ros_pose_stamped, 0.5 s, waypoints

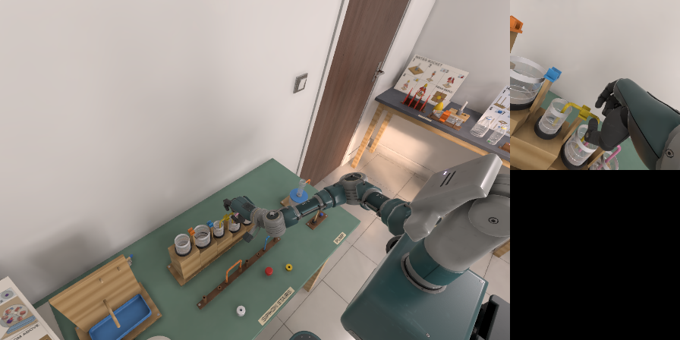R 614 -15 148, 53 9 -84, 85 2 53, 11, tips 17 28 106, 17 65 107, 7 43 73, -10 40 64, -22 40 56. Base. Camera 138 408 1005, 47 -54 -69, -70 -71 8
pose: {position: {x: 0.6136, y: -0.0150, z: 0.1483}, orientation: {x: 0.662, y: 0.696, z: 0.225, w: 0.165}}
gripper: {position: 0.0110}
thumb: {thumb_x: 0.0170, thumb_y: 0.0282, thumb_z: 0.1059}
index: {index_x: 0.0175, index_y: 0.0653, index_z: 0.1075}
middle: {middle_x: 0.0066, middle_y: 0.0432, middle_z: 0.0732}
ring: {ring_x: -0.0098, ring_y: 0.0402, ring_z: 0.0639}
little: {little_x: -0.0220, little_y: 0.0400, little_z: 0.0563}
base: {forward: 0.0000, left: 0.0000, turn_left: 0.000}

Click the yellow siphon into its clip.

pose: {position: {x: 0.6107, y: -0.0050, z: 0.1609}, orientation: {x: 0.542, y: 0.838, z: 0.055, w: 0.037}}
gripper: {position: 0.0128}
thumb: {thumb_x: 0.0167, thumb_y: 0.0269, thumb_z: 0.1060}
index: {index_x: 0.0175, index_y: 0.0673, index_z: 0.1075}
middle: {middle_x: 0.0066, middle_y: 0.0432, middle_z: 0.0738}
ring: {ring_x: -0.0098, ring_y: 0.0402, ring_z: 0.0659}
little: {little_x: -0.0209, little_y: 0.0397, little_z: 0.0593}
base: {forward: 0.0001, left: 0.0001, turn_left: 0.000}
